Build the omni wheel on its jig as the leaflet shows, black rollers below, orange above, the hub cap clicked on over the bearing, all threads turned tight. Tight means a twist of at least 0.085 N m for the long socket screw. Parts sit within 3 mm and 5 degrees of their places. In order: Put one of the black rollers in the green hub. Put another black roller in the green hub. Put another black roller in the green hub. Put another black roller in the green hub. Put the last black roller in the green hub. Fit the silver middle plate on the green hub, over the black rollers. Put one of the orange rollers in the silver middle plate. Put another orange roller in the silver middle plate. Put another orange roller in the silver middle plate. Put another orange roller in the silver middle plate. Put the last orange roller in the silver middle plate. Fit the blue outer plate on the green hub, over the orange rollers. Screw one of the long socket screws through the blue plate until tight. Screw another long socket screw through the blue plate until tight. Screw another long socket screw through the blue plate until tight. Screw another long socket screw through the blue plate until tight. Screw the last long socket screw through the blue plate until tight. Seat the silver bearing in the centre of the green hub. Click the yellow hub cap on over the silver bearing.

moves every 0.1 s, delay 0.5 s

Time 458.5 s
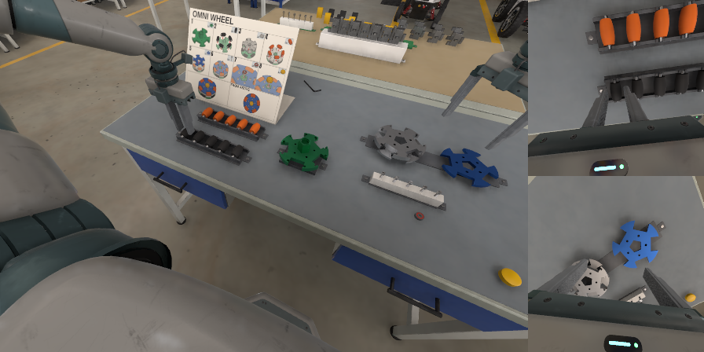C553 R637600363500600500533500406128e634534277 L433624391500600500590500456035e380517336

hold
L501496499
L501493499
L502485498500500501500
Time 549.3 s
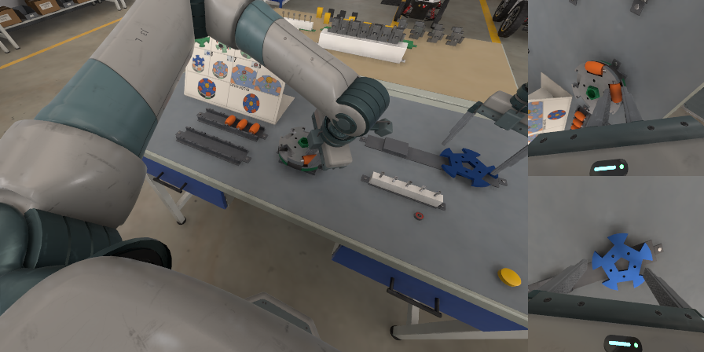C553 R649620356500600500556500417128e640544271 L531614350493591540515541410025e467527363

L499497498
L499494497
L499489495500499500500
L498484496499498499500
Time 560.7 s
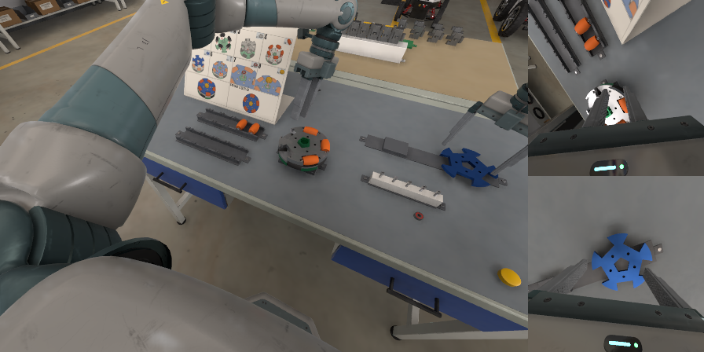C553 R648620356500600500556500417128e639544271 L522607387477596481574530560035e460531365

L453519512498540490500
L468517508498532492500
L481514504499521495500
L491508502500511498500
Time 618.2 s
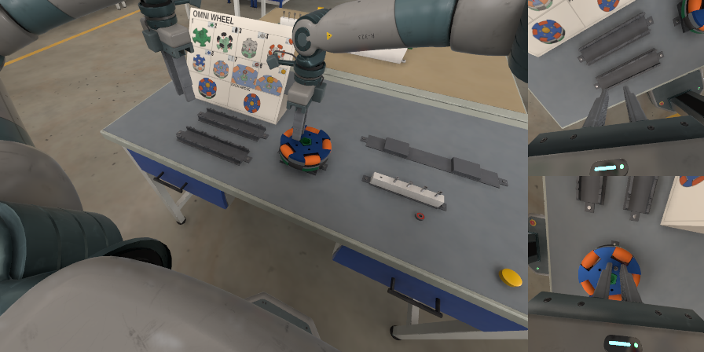C553 R524611370500600501540499592017e576517306 L445588385500600500572500430035e376536338

R500499499500430500500
R501499498500430500500
R501499499500430500500
R501499498500430500500e501510502
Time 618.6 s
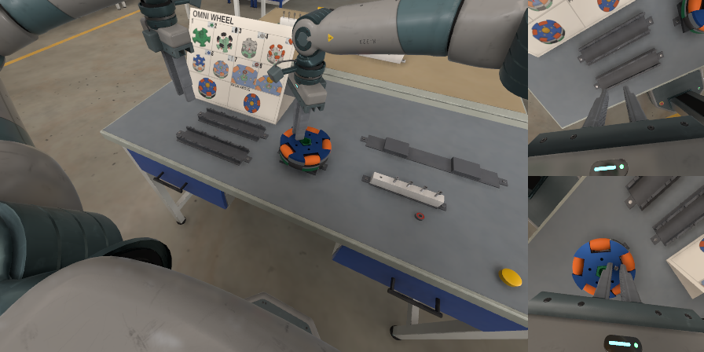C553 R524611370500600500465500594017e579522307 L445588385500600500572500430035e376536338

R500499499500430500500
R500499498500430500500
R500500498500430500500
R500499499500430500500
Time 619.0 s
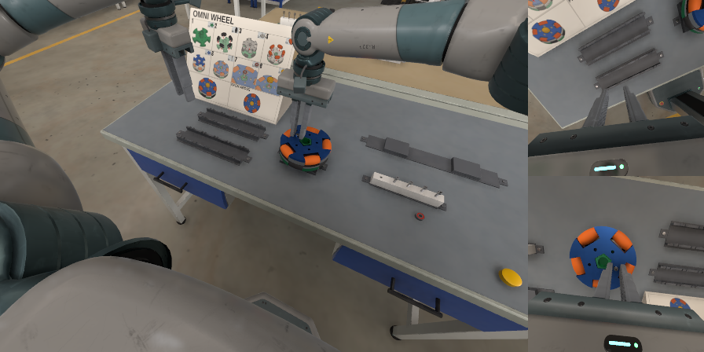C553 R524611370500600500407500537017e581527308 L445588385500600500572500430035e376536338

R501499499500429500500
R500499499500429500500
R500499498500430500500
R500499498500430500500
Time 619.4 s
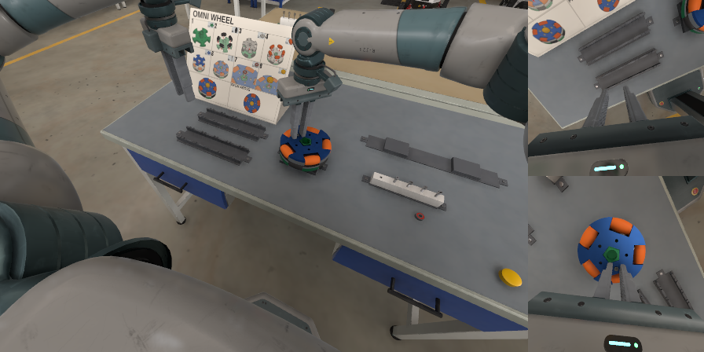C553 R524611370500600500410500457017e582530308 L445588385500600500572500430035e376536338

R501499498500430500500
R501499499500430500500
R501499499500430499500
R500499499500430499500
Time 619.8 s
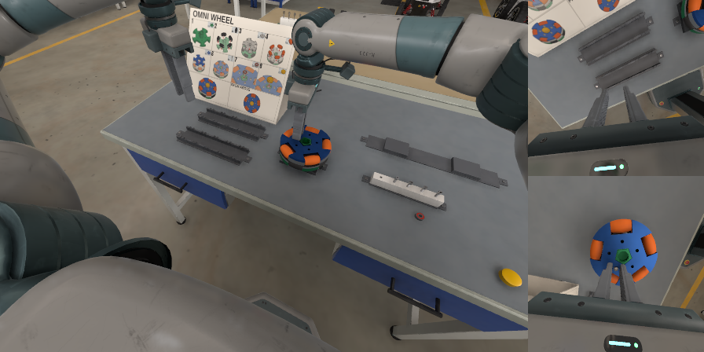C553 R524611370500600500472500404017e583534309 L445588385500600500572500430035e375536338

R500499498500430500500
R500499498500430500500
R501499499500430500500e498504501
R500499499500430500500
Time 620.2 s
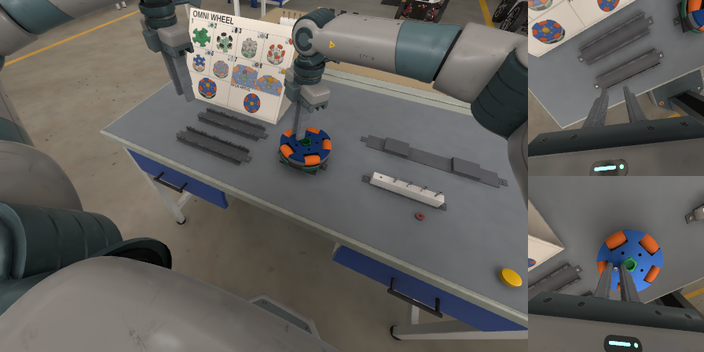C553 R524611370500600500552500414017e584537309 L445588385500600500572500430035e375536338

R500499499500432500500
R500499498500450500500
R501499498501472500483
hold
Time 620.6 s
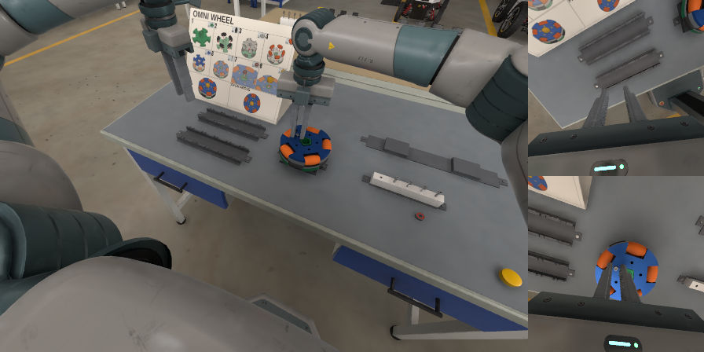C553 R524611370500600500598500480017e584539309 L445588385500600500572500430035e376536338

R501499499
hold
hold
hold
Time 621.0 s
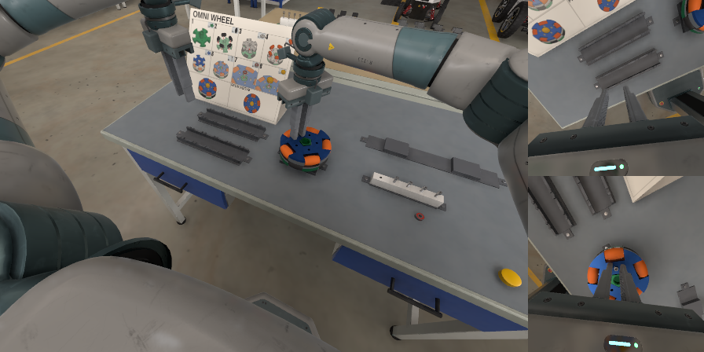C553 R524611370500600500584500554017e584540309 L445588385500600500572500430035e376536338

hold
R500499499500524500500
R500499499500548500500
R501499499500566500500
R501499499500571500500
R501499499500572500500
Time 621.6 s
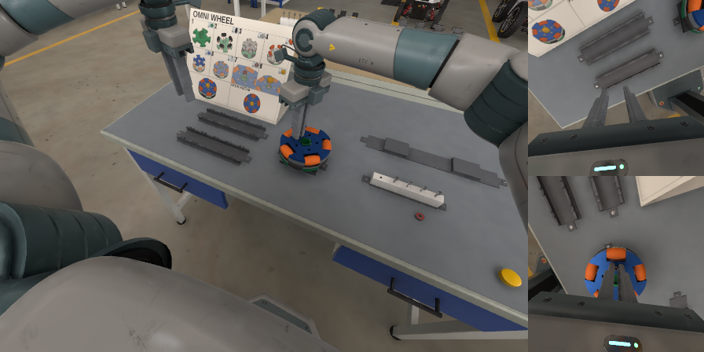C553 R524611370500600500579500561008e585541309 L445588385500600500572500430035e375536338

R501499499500572500500
R501499499500572500500e496494500
R501499499500572500500
R501499499501573500500
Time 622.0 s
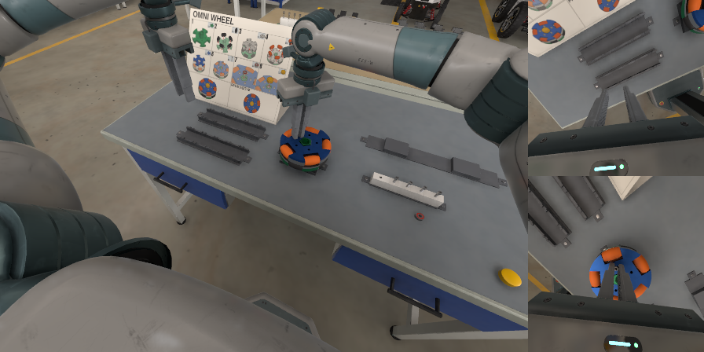C553 R524611370500600500597500523008e584540309 L445588385500600500572500430035e375536338

R501499499501573500500
R501499499501572500500
R501499498500572500500
R501499498500572500500e495492500
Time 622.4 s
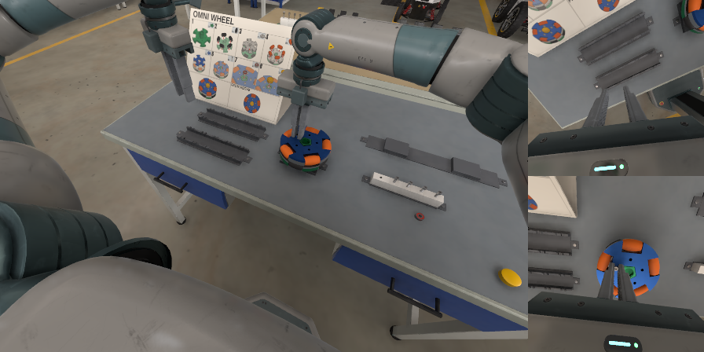C553 R524611370500600500582500442008e584538309 L445588385500600500572500430035e376536338

R501499498500572500500
R501499498501572500500
R501499498500572500500
R501499498500572500500
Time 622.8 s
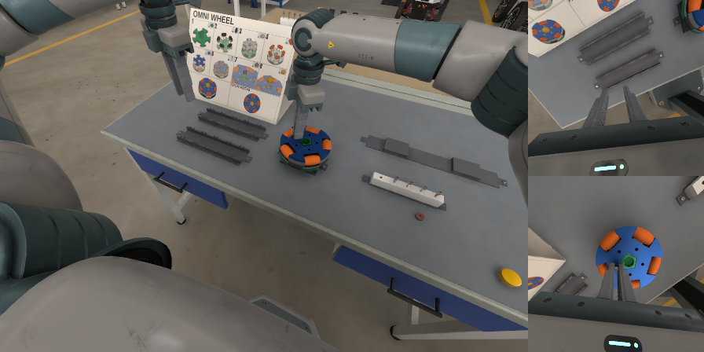C553 R524611370500600500509500400008e583536309 L445588385500600500572500430035e376536338

R501499498500572500500e493488499
R501499498500572500500
R501499498500572500500
R501499498500572500500
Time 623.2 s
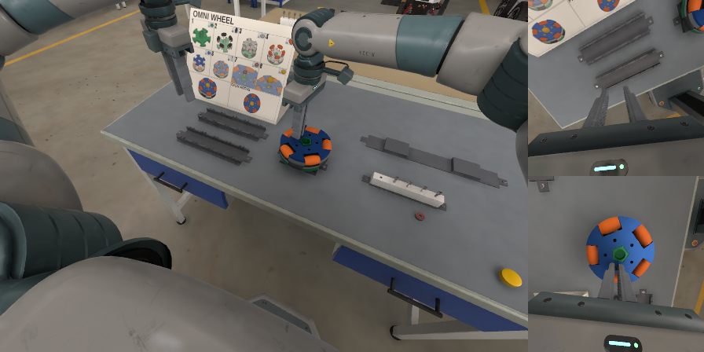C553 R524611370500600500431500427007e583532308 L445588385500600500572500430035e376536338

R501499498500572500500
R501499498500573500500
R501499498500574500500
R501499498500575500500
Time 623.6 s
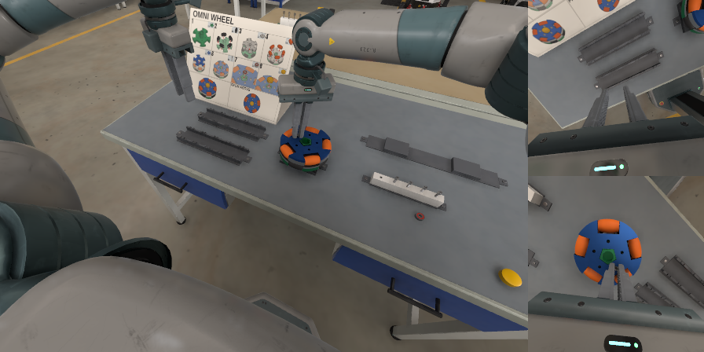C553 R524611370499600500400499504007e582528308 L445588385500600500572500430035e376536338

R501499498500575500500
R500499498500573500500
R500499498500553500500
R500499498500527500510
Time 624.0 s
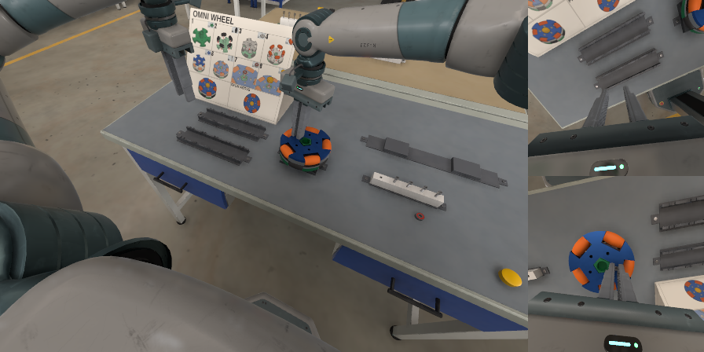C553 R524611370500600501437499578007e580524307 L445588385500600500572500430035e376536338

R501499498500489500500
R501499498500457500500
R501499499500436500500
R501499499500428499500
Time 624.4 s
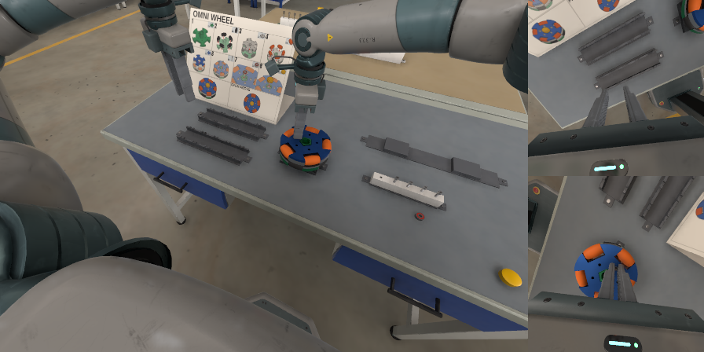C553 R524611370500600501520499598007e577519307 L445588385500600500572500430035e376536338

R500498499500426499500
R499499499500425499500
R500499499500425500500
R501500499500425500500
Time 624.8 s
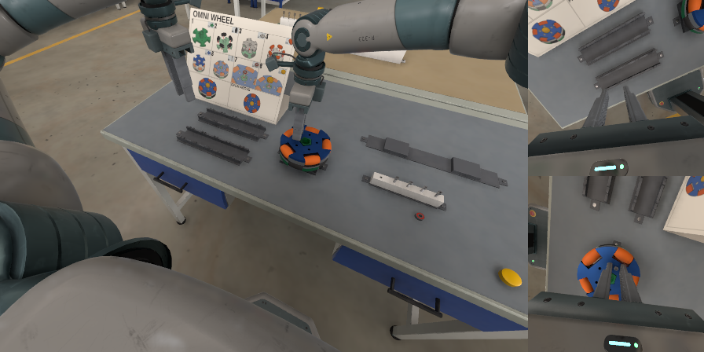C553 R524611370500600501525499597017e577519307 L445588385500600500572500430035e376536338

R501499499500427500500
R501499498500428500500e501512503
R500498499500429500500
R500499498500429500500
